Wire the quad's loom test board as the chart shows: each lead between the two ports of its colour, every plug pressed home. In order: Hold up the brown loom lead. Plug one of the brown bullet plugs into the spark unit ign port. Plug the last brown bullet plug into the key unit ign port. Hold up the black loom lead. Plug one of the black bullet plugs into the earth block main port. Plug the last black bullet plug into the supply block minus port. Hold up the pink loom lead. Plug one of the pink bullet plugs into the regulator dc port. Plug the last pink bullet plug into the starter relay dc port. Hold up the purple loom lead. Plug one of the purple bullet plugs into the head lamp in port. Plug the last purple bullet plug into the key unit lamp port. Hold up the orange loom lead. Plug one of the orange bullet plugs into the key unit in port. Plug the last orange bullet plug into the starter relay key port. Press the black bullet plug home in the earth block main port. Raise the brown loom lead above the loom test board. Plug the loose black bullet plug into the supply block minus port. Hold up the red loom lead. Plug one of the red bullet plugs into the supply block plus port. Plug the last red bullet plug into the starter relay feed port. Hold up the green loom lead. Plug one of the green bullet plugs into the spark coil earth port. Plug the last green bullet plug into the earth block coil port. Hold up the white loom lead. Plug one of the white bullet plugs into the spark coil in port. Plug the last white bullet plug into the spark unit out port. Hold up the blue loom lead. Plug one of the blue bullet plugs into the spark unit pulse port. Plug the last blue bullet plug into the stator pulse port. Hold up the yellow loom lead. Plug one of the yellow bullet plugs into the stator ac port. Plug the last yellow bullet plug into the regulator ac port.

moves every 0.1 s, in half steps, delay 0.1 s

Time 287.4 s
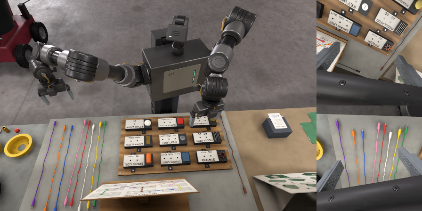C552 R372694408500600500595500531110e430614384 L550679367500600500595500531110e580600433

hold
R500496500 L500498500
R500490500e500490500 L500490500e500490500
R500478500e500478500 L500478500e500478500
R501468502e499468498 L501468502e500466500
R501460502e500460500 L501460502e500460500
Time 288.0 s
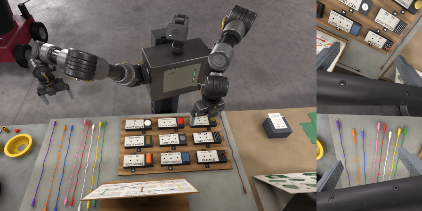C552 R372691408500600500595500531110e431610384 L550676367500600500595500531110e580596433

R501452502e501454502 L501452502e501456502
R500442500e504450505 L500444500e499454504
R500448500e503452503 L500448500e499456502
R502454499e501456502 L502454499e500456500
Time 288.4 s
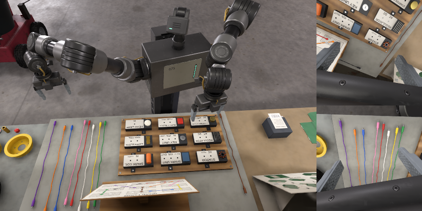C552 R372680409500600500595500531110e431600385 L550665367500600500595500531110e580587434

R502458499e500458500 L500458500e500456500
R500456500e500456500 L500456500e500456500
R500458500e498458499 L500458500e500456500
R501458502e499458498 L501458502e500456500
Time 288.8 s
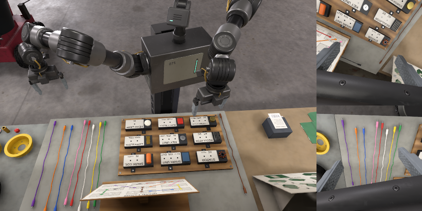C552 R372671408500600500595500531110e431591385 L550656367500600500595500531110e580578434

R501456502e500456500 L501456502e500456500
R500456500e500456500 L502456499e500456500
R500456500e500456500 L502456499e500456500
R500458500e500456500 L500458500e500456500
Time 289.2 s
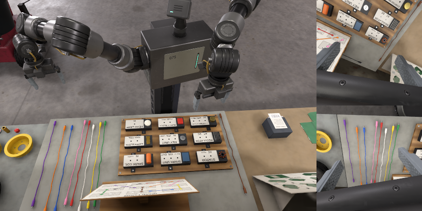C552 R372662409500600500595500531110e431582385 L550647367500600500595500531110e580569434

R500456500e500456500 L500456500e500456500
R502456501e500458500 L500456500e500458500
R501456502e500458500 L500456500e500458500
R500458500e500458500 L501458502e500458500
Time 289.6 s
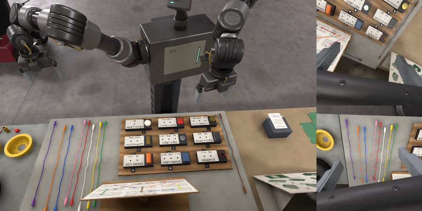C552 R372653409500600500595500531110e431573385 L550638367500600500595500531110e580560434

R500460500e499458498 L501460502e502458499
R502458499e500456500 L500458500e500456500
R500456500e500456500 L500456500e500456500
R500456500e500458500 L502456499e500456500
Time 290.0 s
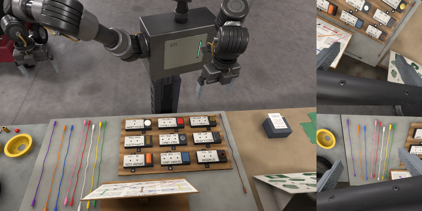C552 R372645408500600500595500531110e431564385 L550630367500600500595500531110e580551434

R501460502e499460498 L502460499e502458499
R502466501e497462497 L500466500e501460498
R500476500e496470495 L501476502e503466495
R500486500e497484497 L500488500e501480498
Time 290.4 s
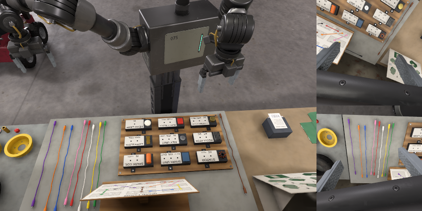C552 R373637409500600500595500531110e431557384 L550622367500600500595500531110e580543433

L500496500
hold
hold
hold
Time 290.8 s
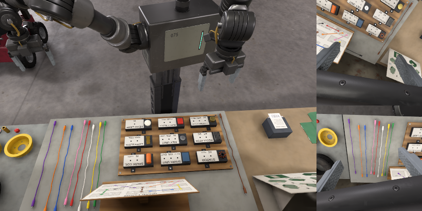C552 R372636408500600500595500531110e430556384 L550621367500600500595500531110e580542433

E502500
E519497
E547492
E576487
E592484
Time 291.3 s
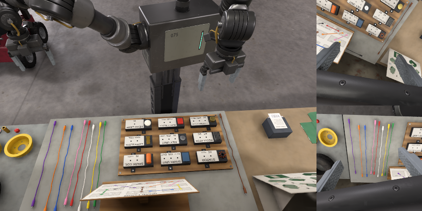C552 R372636409500600500595500531110e430556384 L550621367500600500595500531110e580542433

E586485
E559490
hold
hold
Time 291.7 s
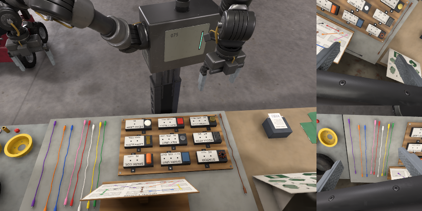C552 R372636409500600500595500531110e430556384 L550621367500600500595500531110e580542433

hold
hold
hold
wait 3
L504500501500496500500
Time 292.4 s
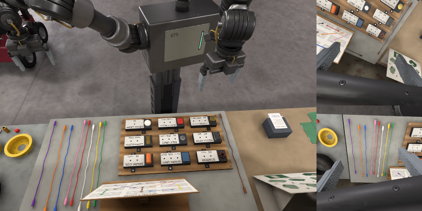C552 R372636409500600500595500531110e430556384 L550621367500600500595500531110e580542433

L506502499500490502500
L509504497499484504500
L513504498499478504500
L517506497499472504500
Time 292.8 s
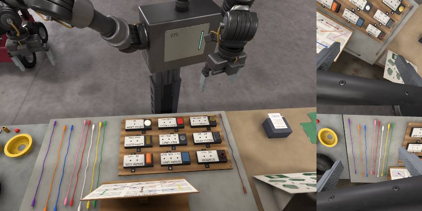C552 R372636409500600500595500531110e430556384 L551622367498600500591502541110e583542432

L521508498499466506500
L521510498501462506500e531502495
L525510496501456508500e533502496
L527514497501450508500
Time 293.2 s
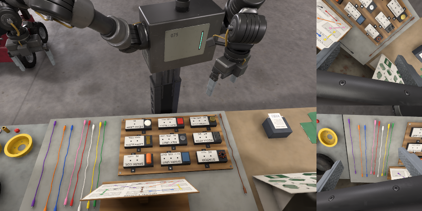C552 R372636409500600500595500531110e430556384 L556624366494600499577505564110e590543431

L531514495501446508500
L535518498503442509500
L537520496504436511500e554510493
L539522499506432511500e556512495
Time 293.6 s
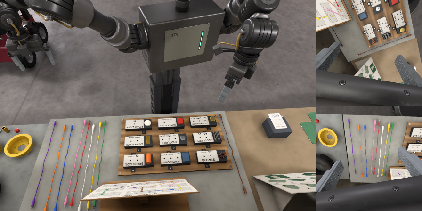C552 R372636409500600500595500531110e430556384 L562627365488599497543508590110e601544430

L543524499506428511500e560514496
L542528501508426512500e565518497
L546530502510420514500e567520498
L548532504512418514500
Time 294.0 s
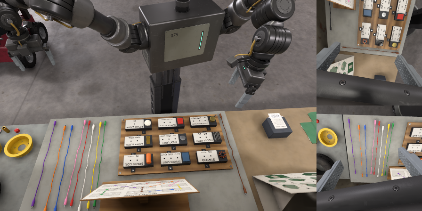C552 R372636409500600500595500531110e430556384 L571633365482598494491504600110e613548429

L550534507512416512500
L550536507514414513500
L551538509516412513500
L551542513516410515500e570534508
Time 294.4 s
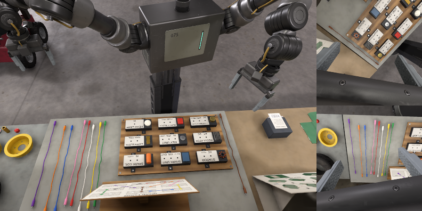C552 R372636409500600500595500531110e430556384 L582640367477597491435491575110e629555429

L550542515518410515500
L552544517518408515500
L551544519520408516500
L551546523520408516500
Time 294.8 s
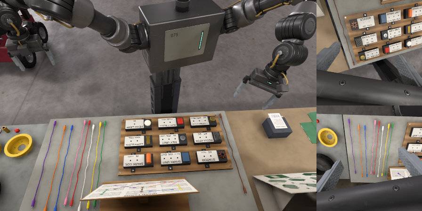C552 R372636409500600500595500531110e430556384 L592650370473595487405476519110e643563432

L550546525522408516500
L548546527522410516500
L546546528522412516500
L544546530520412514500
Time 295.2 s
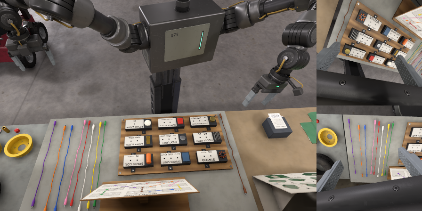C552 R373636409500600500595500531110e430556384 L602659375472594484417467454110e656573437

L541544532520414514500
L541544534520416516500e549550531
L539542533520420516500e547552533
L539542533518422515500e543550534
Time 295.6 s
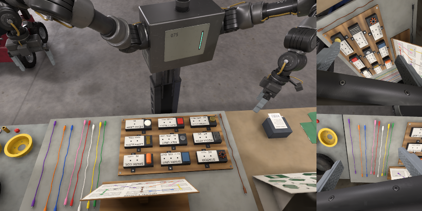C552 R372636409500600500595500531110e430556384 L610668382473594480463470412110e666583443

L535538534516426513500e539544535
L533536534516428513500
L529534533516432513500
L527532533514438513500
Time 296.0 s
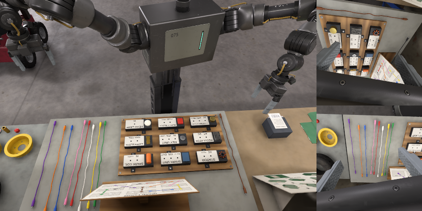C552 R373636409500600500595500531110e430556384 L617676389475594477514480403110e673591450

L525528533512442512500
L523526530512444512500e523536532
L521524528510448510500e518532527
L518522525508454510500e516528527
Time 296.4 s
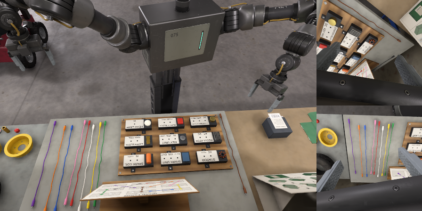C552 R373636409500600500595500531110e430556384 L622682395477594474553490416110e677598457

L516520525509460508500e514526525
L513516520507466507500e510520522
L511514516505472505500e509518518
L510510514503476505500e505512515
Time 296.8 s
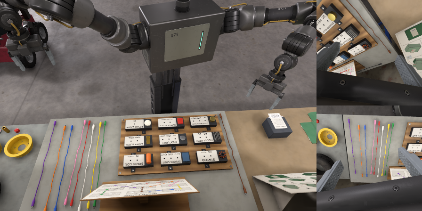C552 R372636409500600500595500531110e430556384 L625685400478594473573497432110e680602462

L508508512504480503500e504506511
L505506509504486503500e505506509
hold
L500500502500498500500
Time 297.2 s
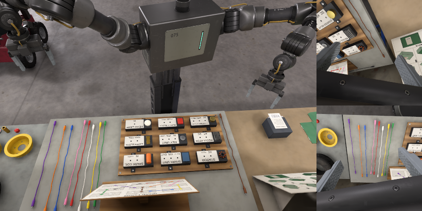C552 R373636409500600500595500531110e431556384 L626687401479594473580500440110e680604463

hold
hold
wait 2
R500500502
R501502504504502501500
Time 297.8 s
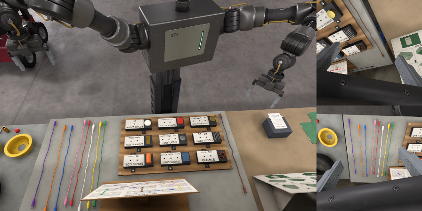C552 R372636409500600500595500531110e430556384 L626687402480594473580500440110e680604463

R503504509506502499500
R502504513509504497500
R503506517511506498500
R504506521514506498500
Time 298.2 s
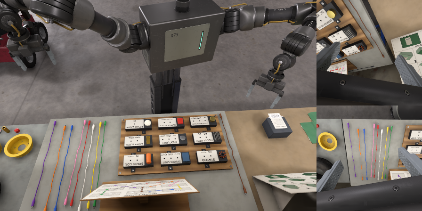C552 R373637411501600506596497528110e430558382 L626687401480594473580500440110e680604463

R506508523516508499500
R507508528519510497500
R509508532523510498500
R510506536525512498500
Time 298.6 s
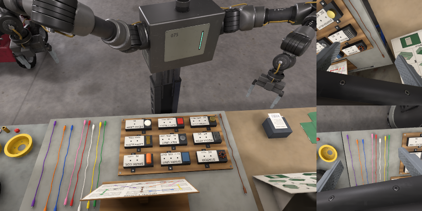C552 R374638417503598519597493521110e431563377 L626687401480594473580500440110e680604463

R511504541527514499500e503530470 L500500500
R513500543529516497500e503534470
R514496547533518498500e502542468
R518494550535520498500e503550462
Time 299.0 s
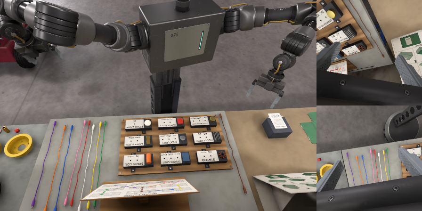C552 R377639426508592538599488508110e431570371 L626687402480594473580500440110e680604463

R520490550536520500500e500552464
R522486550538522501500
R525480553540524501500
R530474552542528501500
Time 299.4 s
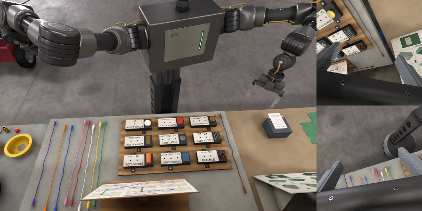C552 R381636436515579559599489489110e431582363 L626687401480594473580500440110e680604463

R532468550544530504500
R536462547546530504500
R539458541546532506500
R542454536547534508500e493576481
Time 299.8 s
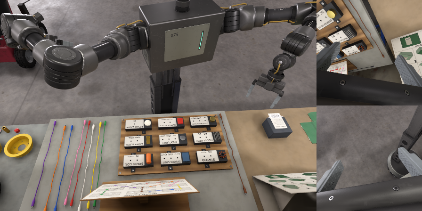C552 R389628446528558576594499466110e429598357 L626687401480594473580500440110e680604463

R547448531549536511500
R553446523551538513500
R554446514550538517500
R556446504551540519500
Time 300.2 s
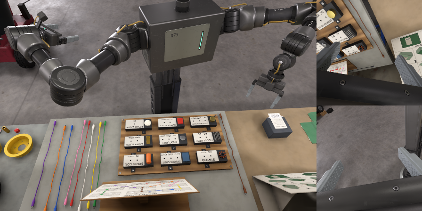C552 R399618451545534583581524446110e427615355 L626687401480594473580500440110e680604463

R560448494553542521500
R561452486552542525500
R563458478552542529500
R564464469553542532500
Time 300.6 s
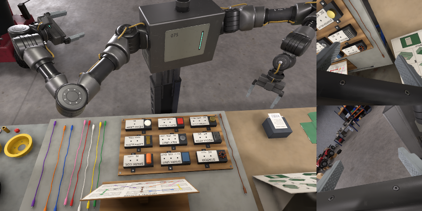C552 R412608448565514575556558441110e423634357 L626687401480594473580500440110e680604463

R561470462553540536500e474586532
R559474455556536542500e471582538
R557480451557530546500e474580542
R554482448560522549500e476582547
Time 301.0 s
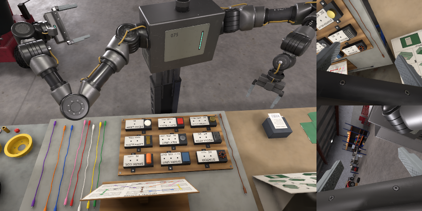C552 R424602439579509561520589460110e417651364 L626687401480594473580500440110e680604463

R554484445566512552500
R555484441572502555500
R560486437577494556500e481578560
R565494432582488555500e485574562
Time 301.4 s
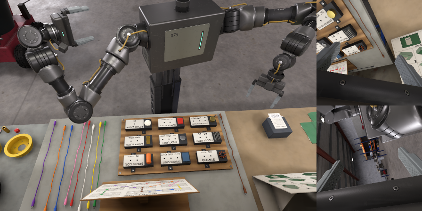C552 R436599427577510564481598508110e414667375 L626687402480594473580500440110e680604463

R569504429584484553500e484572568
R578514424586482552500e479564575
R591522420588480552500
R599524420580484544500
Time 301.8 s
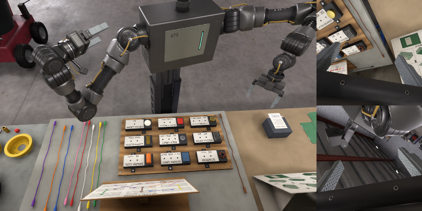C552 R452602412565495575443562554110e410680388 L626687401480594473580500440110e680604463

R601518420561492533500e446478543
R599510424539502521500e438444518
R592510425522512514500e439424502
R589518422512522510500e444416496
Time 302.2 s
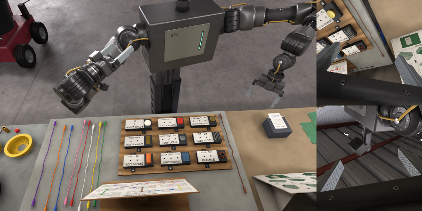C552 R472605397565482574433531567110e400672393 L626687401480594473580500440110e680604463

R585530421508526512500e450416495
R578542424506528511500e463426493
R576554428504526511500e477442490
R574556438505522509500e498464479
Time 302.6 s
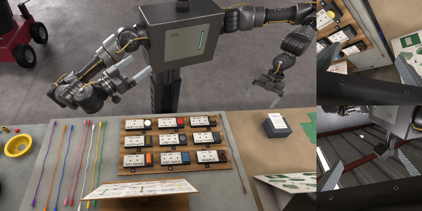C552 R488613382577484561443522579110e393657391 L626686402480594473580500440110e680604463

R580554451505514509500e520488465
R593546467507506507500e544506447
R608536488507498505500e565512432
R616528508505490507500e580510423
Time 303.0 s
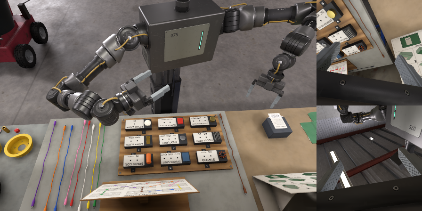C552 R506623375580484558444515582110e401658381 L626687401480594473580500440110e680604463

R620522523500484510500e594500417
R621520537495482515500e600486414
R617522551491482519500e602472418
R612528558486480520500e603458424
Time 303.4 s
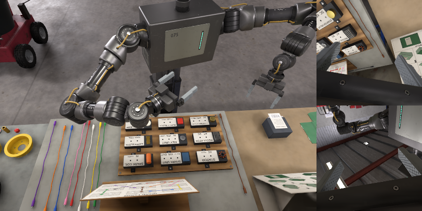C552 R530628382573493568433510573110e421656364 L626687401480594473580500440110e680604463

R603534563484482524500e601446432
R592540567479482525500e600436440
R580548567475484528500e598430448
R571556561471484529500e597418456
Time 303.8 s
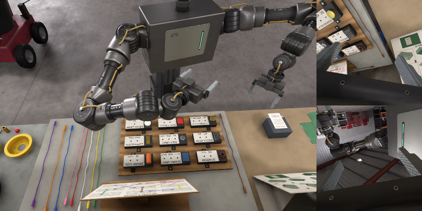C552 R549637396562513577422506562110e441645352 L626687401480594473580500440110e680604463

R557562555467486529500e591412465
R545568546465488528500e588414475
R534574536463488528500e587412481
R522574524463490528500e579410491
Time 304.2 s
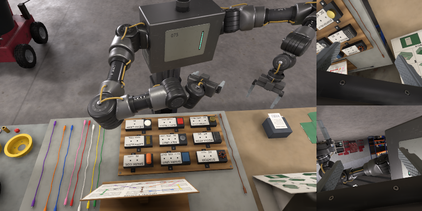C552 R559651406549543576415503553110e460629347 L626687401480594473580500440110e680604463

R512574512461492528500e573410499
R504572501459494527500e570410506
R496570489459494525500e563416511
R490562478459494523500e562420519
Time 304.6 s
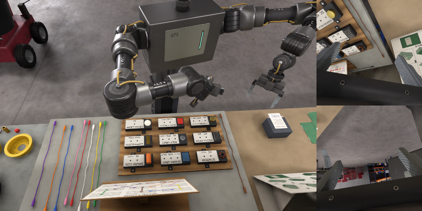C552 R560666406534570563412500548110e474611347 L626687401480594473580500440110e680604463

R485558469461496524500e557422522
R483552460462498522500e549428523
R479544456464498520500e546434526
R478536451464498518500e542438528
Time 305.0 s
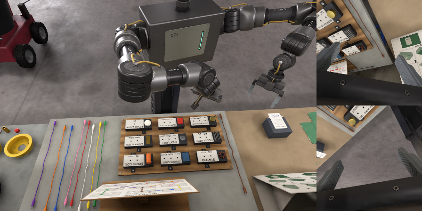C552 R557677399520588542411499546110e484597352 L626687401480594473580500440110e680604463

R476528449467498517500e540442529
R476522449469498515500e534450528
R476516449471498513500e531452530
R478512453473500514500
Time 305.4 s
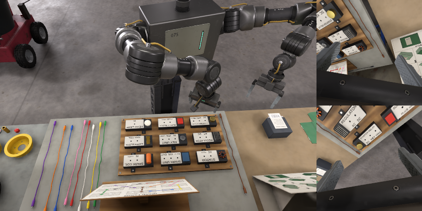C552 R552683388510597522410499544110e491586358 L626687402480594473580500440110e680604463

R481506456476500512500
R483504460478500508500e521472522
R484500465483500507500e517472521
R485500471486500508500e513478517
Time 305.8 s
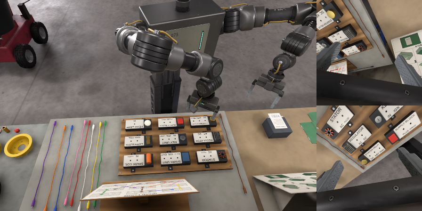C552 R548683380503600506411500545110e495580362 L626687401480594473580500440110e680604463

R490498478489500506500e512484512
R493498484491500503500e507488509
R496498489494500501500
hold
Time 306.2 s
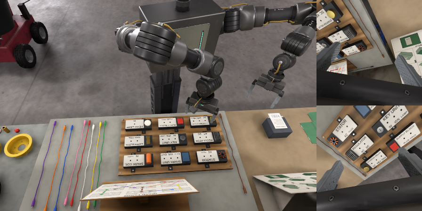C552 R547683376500600500411500545110e497578364 L626687402480594473580500440110e680604463

hold
hold
R504518490500500500460
R510538479500500500460
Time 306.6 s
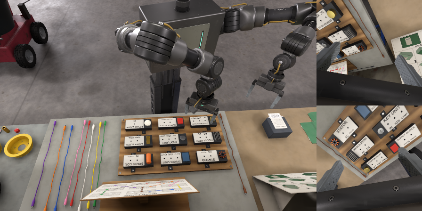C552 R547684375500600500411500545110e497578364 L626687402480594473580500440110e680604463

R519566463502500500460
R527584450502500500460
R530596446500500500460e539578485
R527590448498500500467
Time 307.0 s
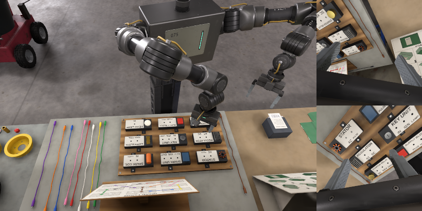C552 R552700366500600501411499545063e503592360 L626687401480594473580500440110e680604463

R521570461e519566487
R512544476e506556487
R504522487e498536489
Re497512495
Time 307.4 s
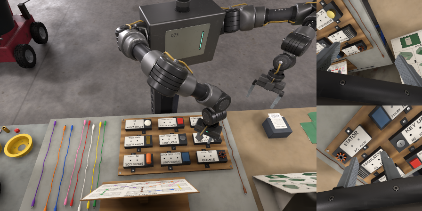C552 R555711360500600500411500545044e506603358 L626687401480594473580500440110e680604463

R500500500
hold
hold
hold
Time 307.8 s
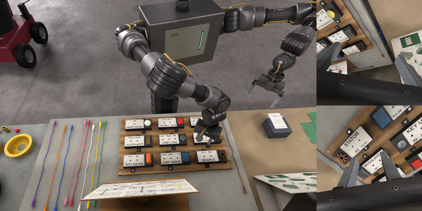C552 R555711360500600500411500545044e506604358 L626687402480594473580500440110e680604463

B500500501
B499500508
B497500520
B495500536
